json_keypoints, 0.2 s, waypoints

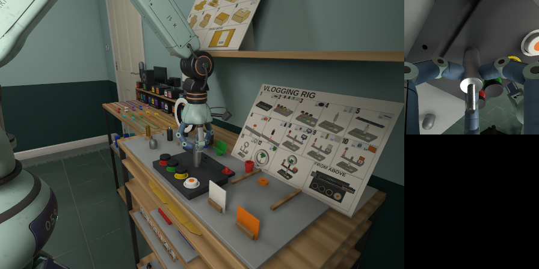R 462 78 913, 0 0 -100, -91 -42 0, 20, tips 0 -18 131, 15 9 132, -15 9 132. Base. Camera 281 -512 1195, 30 89 -35, 95 -32 1
{"arm": {"points": [462.3, 78.3, 1032.8, 480.1, 86.5, 912.8, 444.3, 69.7, 912.9], "thumb": [0.0, -18.4, 131.4], "index": [15.0, 8.8, 132.5], "middle": [-15.1, 8.9, 132.2]}, "base": [0.0, 0.0, 0.000]}

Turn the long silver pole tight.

{"arm": {"points": [462.3, 78.3, 1034.3, 481.1, 86.1, 914.3, 443.2, 70.1, 914.4], "thumb": [0.0, -20.5, 131.5], "index": [17.1, 9.3, 132.5], "middle": [-17.1, 9.9, 132.3]}, "base": [0.0, -0.1, 0.000]}
